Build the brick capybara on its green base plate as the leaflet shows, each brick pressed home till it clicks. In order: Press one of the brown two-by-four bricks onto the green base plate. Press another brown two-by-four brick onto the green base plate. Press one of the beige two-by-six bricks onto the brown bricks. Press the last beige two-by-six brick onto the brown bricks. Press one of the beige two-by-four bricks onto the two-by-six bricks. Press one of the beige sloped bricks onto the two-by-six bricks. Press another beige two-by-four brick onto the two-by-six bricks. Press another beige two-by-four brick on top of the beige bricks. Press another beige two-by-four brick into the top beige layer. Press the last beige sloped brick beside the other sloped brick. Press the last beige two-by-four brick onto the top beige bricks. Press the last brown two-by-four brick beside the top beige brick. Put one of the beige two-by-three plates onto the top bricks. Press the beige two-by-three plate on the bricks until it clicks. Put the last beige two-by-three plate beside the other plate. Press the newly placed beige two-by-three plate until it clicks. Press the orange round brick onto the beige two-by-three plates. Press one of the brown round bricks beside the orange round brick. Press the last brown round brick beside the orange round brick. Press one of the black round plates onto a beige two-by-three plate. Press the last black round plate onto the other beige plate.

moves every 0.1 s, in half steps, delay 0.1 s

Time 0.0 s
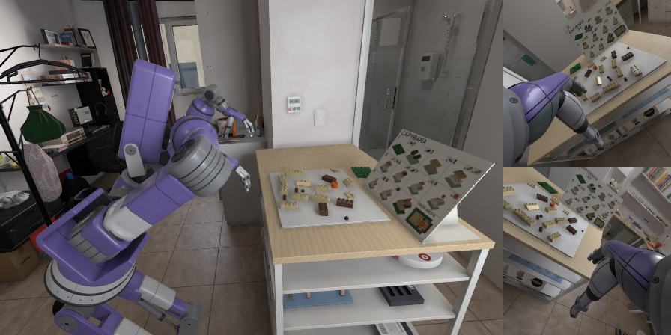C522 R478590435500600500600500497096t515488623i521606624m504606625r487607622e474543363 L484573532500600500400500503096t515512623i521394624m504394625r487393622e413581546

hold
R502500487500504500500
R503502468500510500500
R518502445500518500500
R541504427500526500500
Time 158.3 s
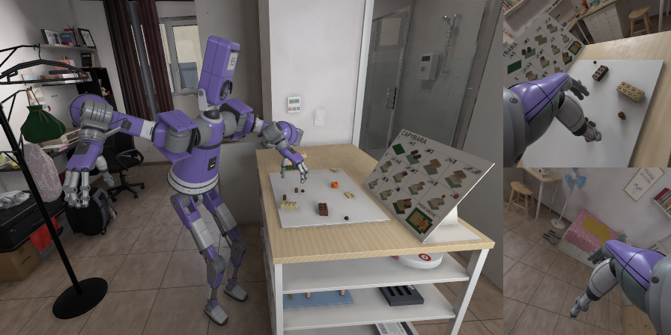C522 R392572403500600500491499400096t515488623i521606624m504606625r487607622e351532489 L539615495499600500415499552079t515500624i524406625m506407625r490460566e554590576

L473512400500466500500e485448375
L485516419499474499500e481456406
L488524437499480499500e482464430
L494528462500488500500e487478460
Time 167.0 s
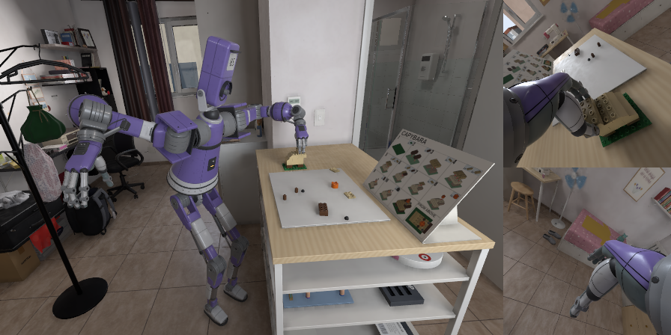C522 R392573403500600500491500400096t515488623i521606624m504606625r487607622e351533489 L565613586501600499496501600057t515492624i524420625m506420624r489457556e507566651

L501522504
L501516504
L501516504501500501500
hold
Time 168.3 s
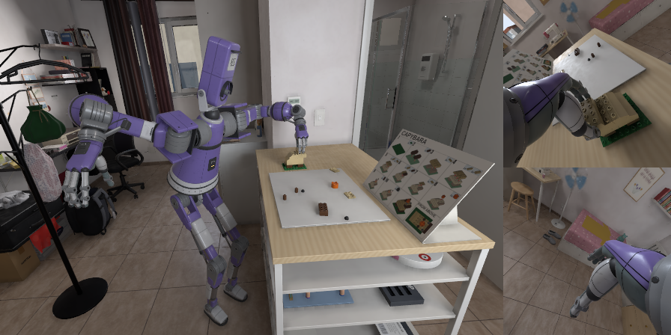C522 R392572403500600500491500400096t515488623i521606624m504606625r487607622e351533489 L565612587500600500496500600065t515496624i524416625m506416624r489457556e506566651

L500462500t500504500i500492501m500492501r501503507
L500454500r500501505
L500458500t500499500r500500504
L500466500t500499500
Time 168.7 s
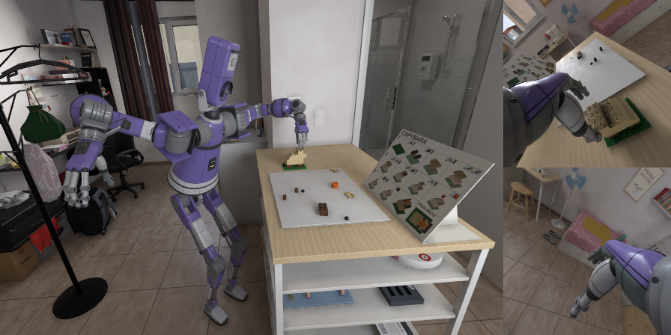C522 R392572403500600500491499400096t515488623i521606624m504606625r487607622e351533489 L565604587500600500496500600079t515501624i524407626m506406625r490460564e507566651

L500480500r500500502
hold
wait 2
B500500501
B500500502
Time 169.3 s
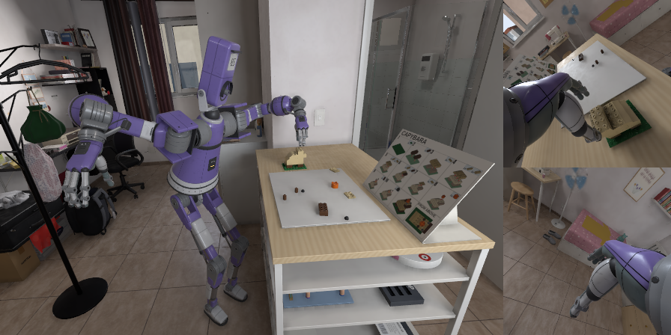C522 R392572403500600500491500400096t515488623i521606624m504606625r487607622e351533489 L565600587500600500496500600079t515500624i524407626m506406625r490460566e507565650

B499499503
hold
hold
hold
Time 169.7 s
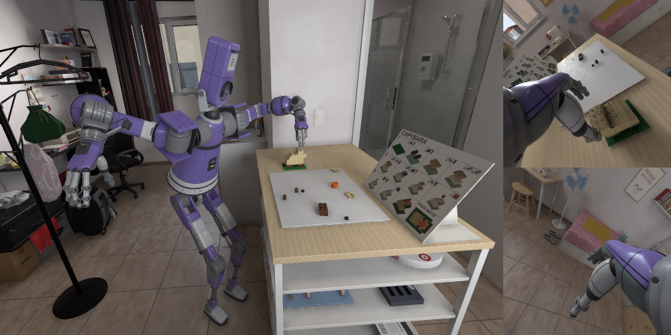C522 R393572403500600500492500400096t515488623i521606624m504606625r487607622e351533489 L565600587500600500495500600079t515500624i524407626m506406625r490460566e506565651

hold
hold
hold
L499502482
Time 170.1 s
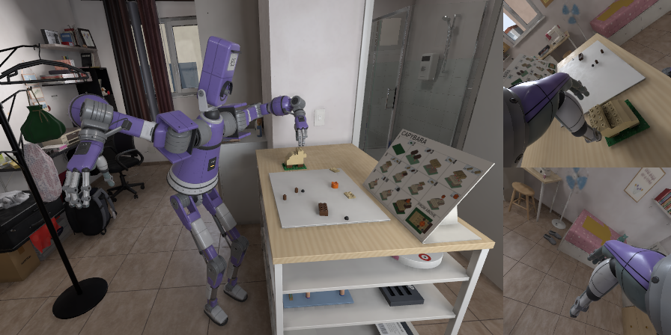C522 R393572403500600500492500400096t515488623i521606624m504606625r487607622e351533489 L565600587500600500495500600079t515500624i524407626m506406625r490460566e506565651

L499504457500502500500
L501506431500504500500
L501508409500506500500
L500510391500506500500
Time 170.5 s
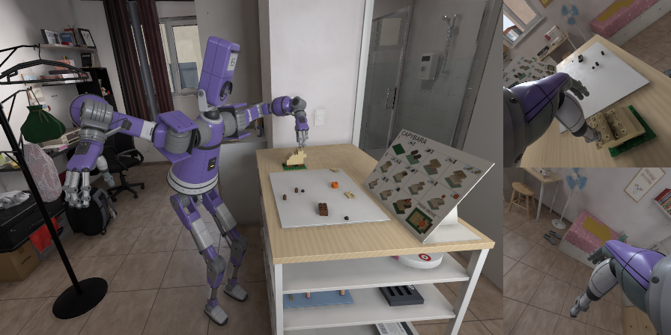C522 R393572403500600499492499400096t515488623i521606624m504606625r487607622e351533489 L565601579500600500496500600079t515500624i524407626m506406625r490460566e511564649

L499512381500506500500
L498514377500508500500
L501516377499508499500
L499518375499506499500
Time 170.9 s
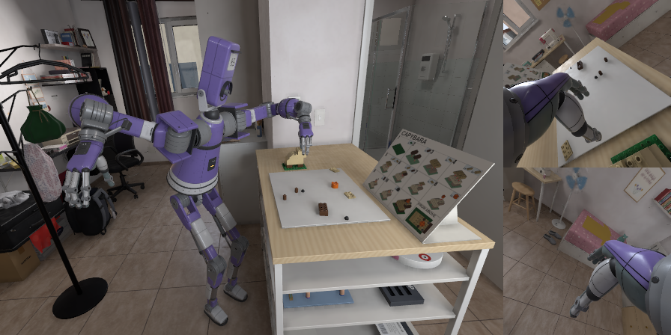C522 R393572403500600500492499400096t515488623i521606624m504606625r487607622e351533489 L564604554500600501502499600079t515500624i524407626m506406625r490460566e528563639

L501518377499506499500
L499518378499506499500e571500409
L501518377499506499500e565498405
L501518377499506499500e558500395
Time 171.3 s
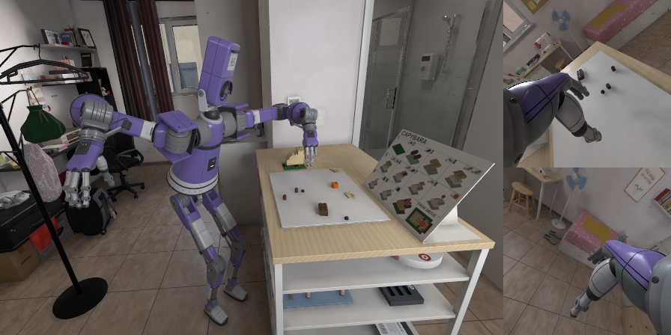C522 R393572403500600499492499400096t515488623i521606624m504606625r487607622e351533489 L564608527500600501507499600079t515500624i524407626m506406625r490460566e545564621

L501520377499508499500e550504389
L501518374499508499500e540504384
L501522374499506499500e530508382
L502520376499506499500e520510378
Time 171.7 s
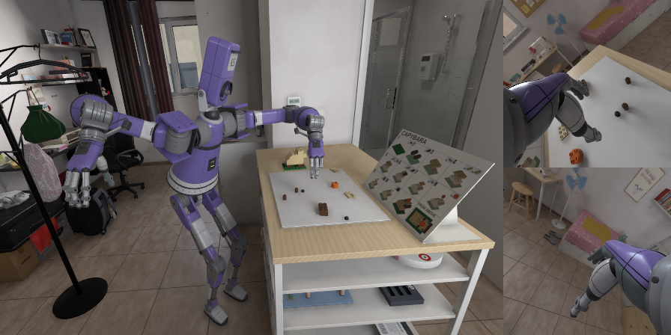C522 R393572403500600499492499400096t515488623i521606624m504606625r487607622e351533489 L564612501500600501512499599079t515500624i524407626m506406625r490460566e556564597

L502520381499506499500e509510383
L502516390499506499500e500510388
L502518405499504499500e492510403
L502522425499504499500
